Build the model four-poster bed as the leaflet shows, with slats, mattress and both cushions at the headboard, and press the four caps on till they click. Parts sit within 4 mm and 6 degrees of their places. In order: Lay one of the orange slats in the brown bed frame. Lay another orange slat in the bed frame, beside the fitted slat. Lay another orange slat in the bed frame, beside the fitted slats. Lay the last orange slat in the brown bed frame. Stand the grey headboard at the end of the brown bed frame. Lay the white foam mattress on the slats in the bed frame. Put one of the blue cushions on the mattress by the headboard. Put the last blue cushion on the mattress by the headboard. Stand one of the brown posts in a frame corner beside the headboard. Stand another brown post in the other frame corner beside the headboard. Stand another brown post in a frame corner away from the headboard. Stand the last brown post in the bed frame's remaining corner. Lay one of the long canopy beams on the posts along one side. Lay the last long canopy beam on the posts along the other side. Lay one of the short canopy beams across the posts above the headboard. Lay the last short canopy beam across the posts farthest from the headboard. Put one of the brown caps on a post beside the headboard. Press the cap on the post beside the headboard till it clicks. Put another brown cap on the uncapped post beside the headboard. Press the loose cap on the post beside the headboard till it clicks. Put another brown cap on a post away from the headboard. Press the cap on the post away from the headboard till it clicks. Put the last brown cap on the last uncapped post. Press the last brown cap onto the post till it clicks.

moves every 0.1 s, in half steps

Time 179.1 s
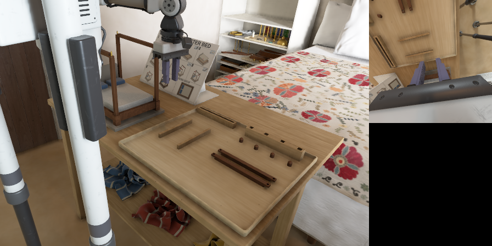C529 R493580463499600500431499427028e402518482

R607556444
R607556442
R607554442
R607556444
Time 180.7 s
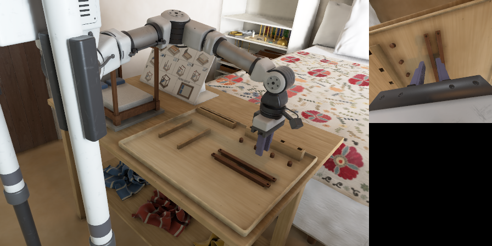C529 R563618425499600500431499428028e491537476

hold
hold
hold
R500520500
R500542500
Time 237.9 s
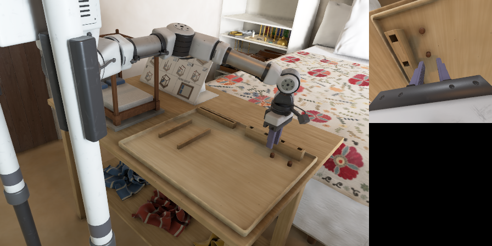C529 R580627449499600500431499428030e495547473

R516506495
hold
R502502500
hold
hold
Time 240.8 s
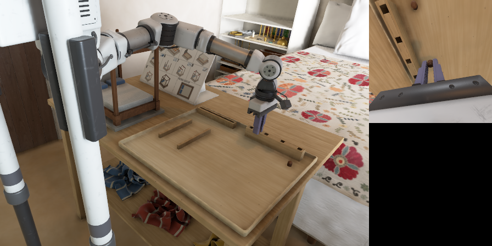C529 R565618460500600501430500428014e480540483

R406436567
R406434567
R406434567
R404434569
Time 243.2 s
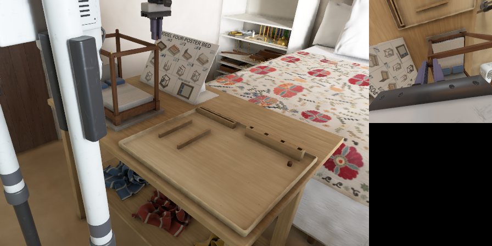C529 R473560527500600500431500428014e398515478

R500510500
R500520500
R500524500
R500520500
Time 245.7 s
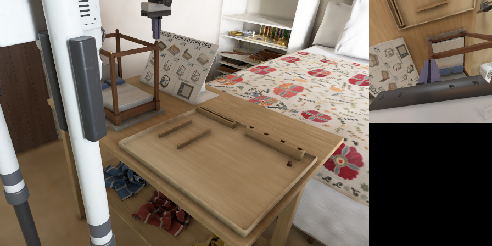C529 R473559527500600500431500428000e398515478

hold
hold
R500502500
R500508500
R500514500
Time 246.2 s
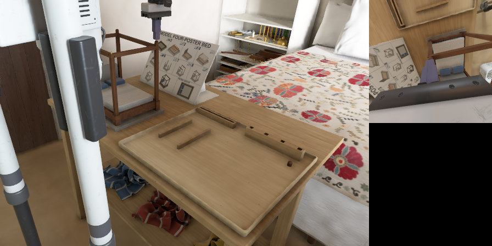C529 R473560527500600500431500428000e398515478

R500518500
R500516500
R500520498
R500522500
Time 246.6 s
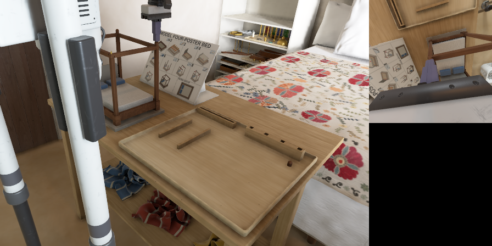C529 R473561526500600501431500428000e397516478

hold
R498520502
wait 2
R498492502
R504468498
R529462478
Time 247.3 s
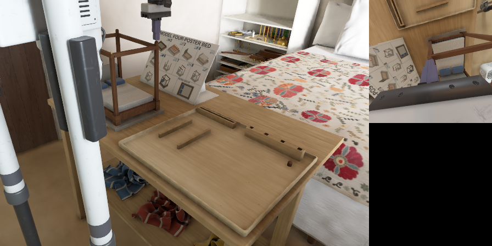C529 R473560527500600500431500427000e398515478

R556480455502500500530
R579516440
R593544435
R596558431
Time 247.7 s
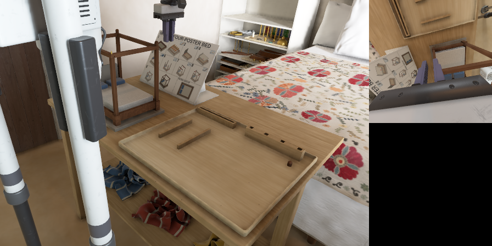C529 R485559517499600501431500428015e405513481

R596560429500500498500
R594560429
R594562431
R596562431
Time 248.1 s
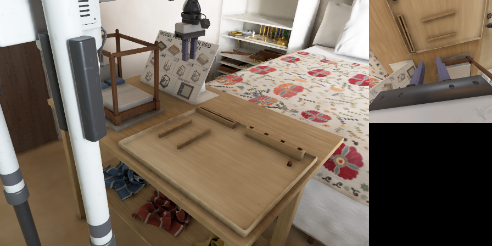C529 R507573501500600501431500427030e418516486

R596562429
R594560429
R594560429
R594560431
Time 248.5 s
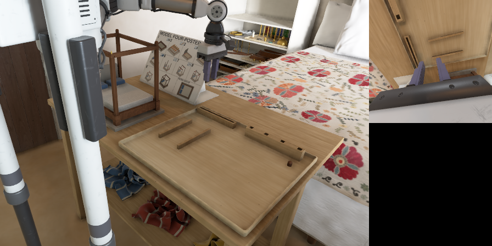C529 R527586486499600501431500428030e437520490

R596560431
R596560429
R596560429
R594560429498502498500
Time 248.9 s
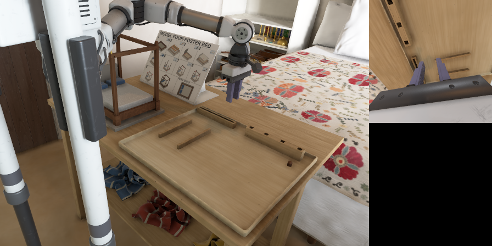C529 R547598471499600501431500428030e460527489

R596560431
R596560431
R596560431
R594560431
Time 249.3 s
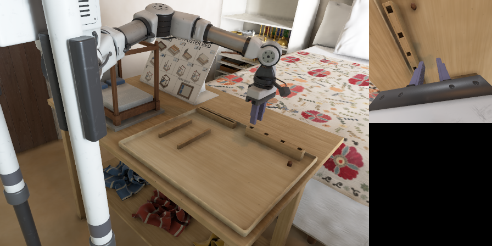C529 R567611457499600500430500428030e482535482

R594560431
R594560431
R591556435
R569544450
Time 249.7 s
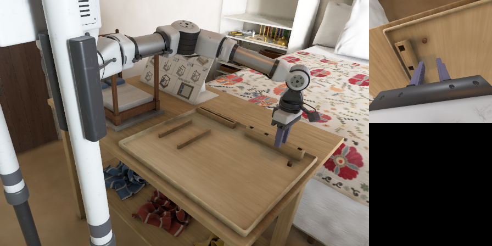C529 R586624443499600500430500428030e501545468

R546528467
R527514484
R516508491
hold
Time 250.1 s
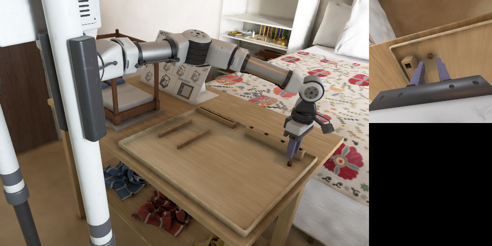C529 R593628438499600501430500428030e508549461

hold
hold
hold
R500518500
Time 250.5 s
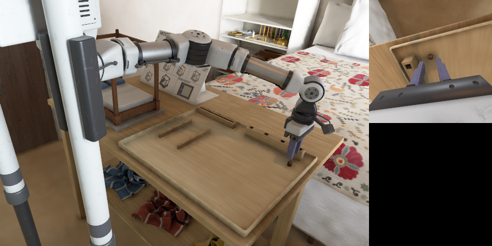C529 R593628438500600501430500428030e508549461

R500534500
R500542500
R502536500
R500528500
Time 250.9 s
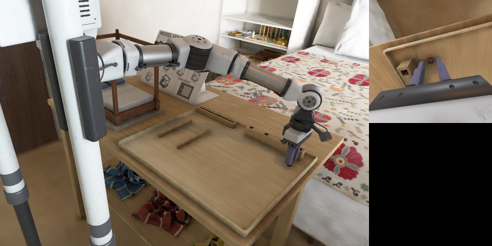C529 R593635438500600501430500428030e508553460

R500520500500498500500
R500512500
hold
hold
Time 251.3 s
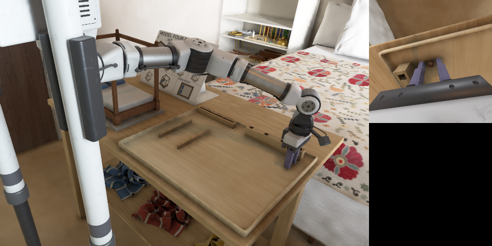C529 R593638438500600501431500428030e509554459

R500500500500500500477
hold
hold
hold
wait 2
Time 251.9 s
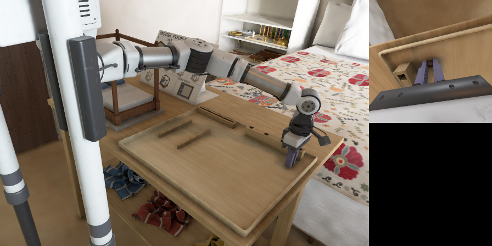C529 R593638437500600501431500428014e509554459

hold
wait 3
R496474502
R484448505
R455432517
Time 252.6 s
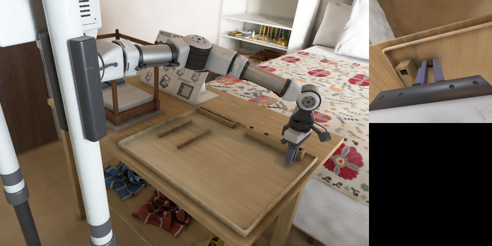C529 R592633438500600501431500428014e507551461

R423434526
R400438536
R390442536
R386444538
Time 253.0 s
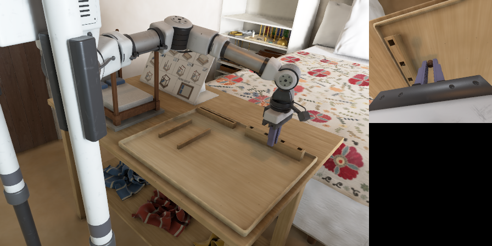C529 R573620444501600501431501428014e491540476

R384444538
R382446539
R384446538
R384446538
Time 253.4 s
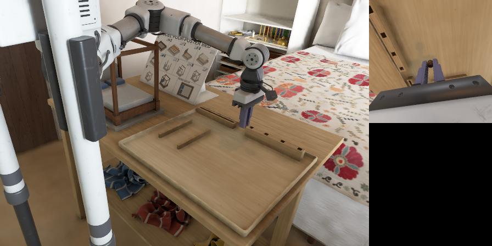C529 R550608452501600501431501428014e468530487

R384444538
R384444538
R384444538
R386444538
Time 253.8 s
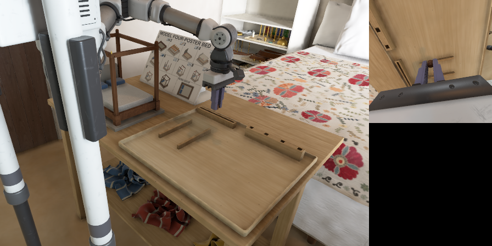C529 R526597460501600500431501427014e442522490

R386444538
R384444538e365508485
R384444540e365518477
R384444540e370514465
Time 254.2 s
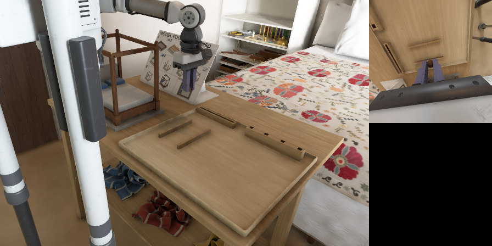C529 R503585468501600500431501428014e414521487

R386444540e375500451
R386444538
R384444538500500502500
R384444538e392492422
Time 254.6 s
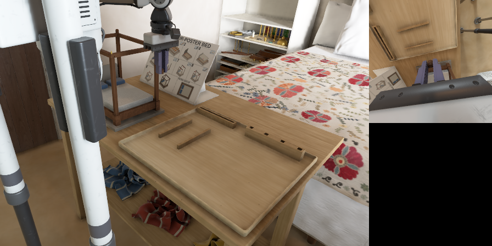C529 R479573475501600500431501428014e388521475

R384444540e405494419
R386442540e416504423
R386446540e428508424
R386454540e435498417
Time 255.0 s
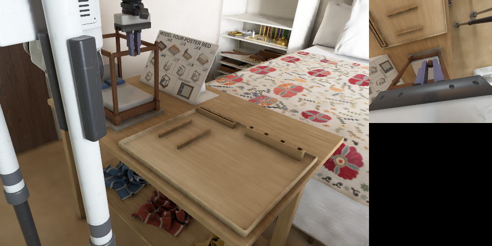C529 R455562483501600500431501428014e370522458

R390464536e447480411
R417482527e464480430
R449500519e480494461
R477510511
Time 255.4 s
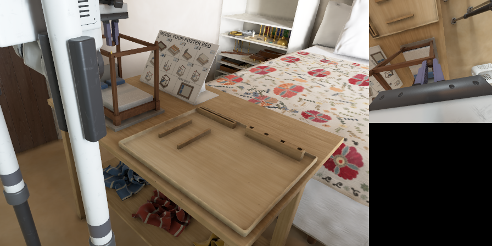C529 R438558489501600500431501428014e362519444

R490510505
R498506500
hold
hold
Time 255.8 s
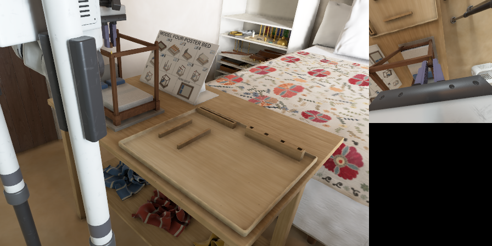C529 R437559490500600500431500428014e361520444

R502508500
R502514500498500500500
R502516500
R500516502
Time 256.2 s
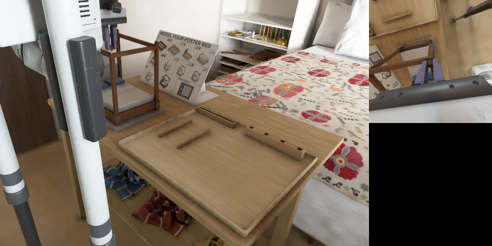C529 R437561490500600499431500428014e361521444

R500516500
R500512500
R500506500
R500502500
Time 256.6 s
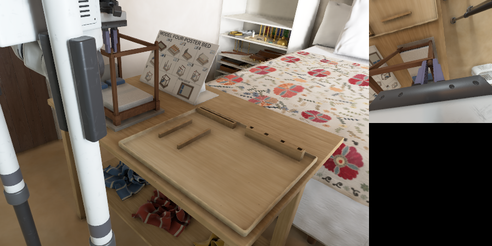C529 R437564490500600499431500428014e361523445

hold
hold
R500500500500500500510
R500500500500500500508
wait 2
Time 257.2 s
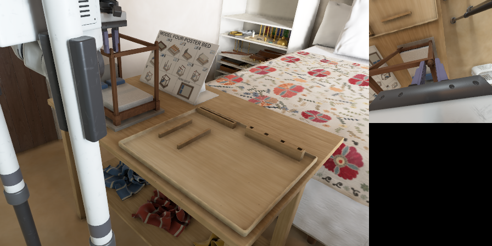C529 R437564490500600499431500428024e361523445

R500494500
R500484500
R500476500
R500476500
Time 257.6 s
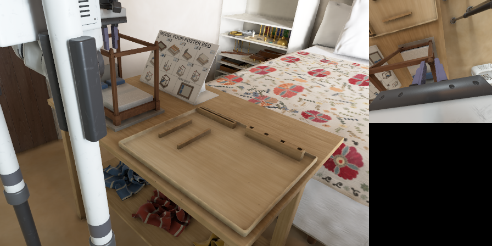C529 R437560490500600499431500428022e361521444

R500482500
hold
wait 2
R500500500500500500478
hold
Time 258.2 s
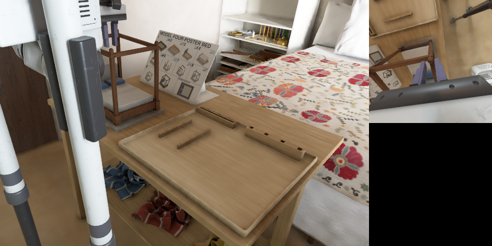C529 R437559490500600499431500428022e361520444

hold
hold
hold
hold
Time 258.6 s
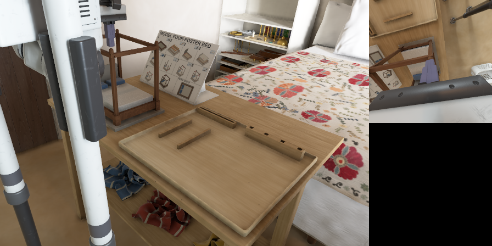C529 R437559490500600499431500428000e361520444

R500504500
R500510500
R500514500
R500516500
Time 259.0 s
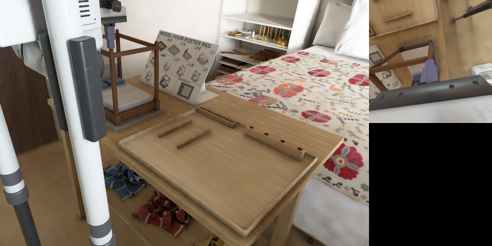C529 R437560490500600499431500428000e361521445

R500516500
R500520500
R500524502
hold
hold
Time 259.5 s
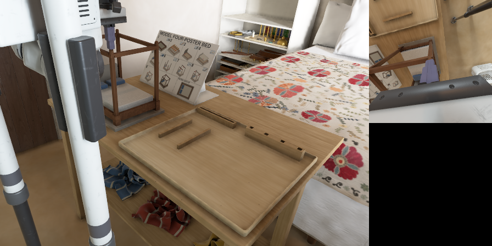C529 R437561490501600500431501427000e361522445

hold
R502494498
R506466494
R522446471
R543440440500500500540
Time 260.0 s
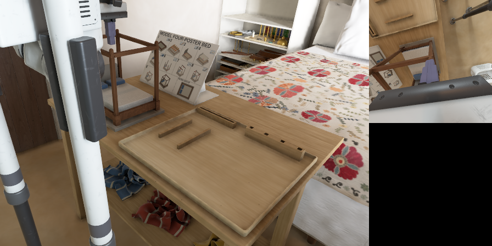C529 R439555487500600499431500427000e362518445

R561454412500500500540e522446497
R573470400500500500540e527462515
R576478396500500500540e534476534
R573480400500500500540e541492556
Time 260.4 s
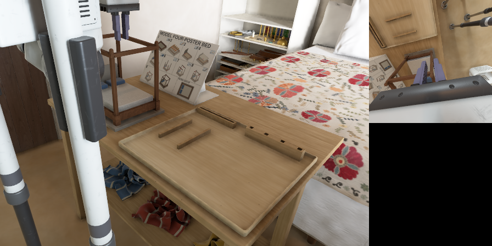C529 R451548471500600500431500428018e368510447

R556484421500500498540e539492548
R539488446498500498531e532498540
R522492469e522504533
R511496483e516512527
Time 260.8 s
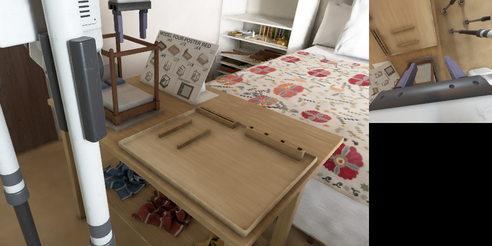C529 R462545456500600500431501427070e375509456

R506500494e507510516
R502502498500500500500
hold
hold
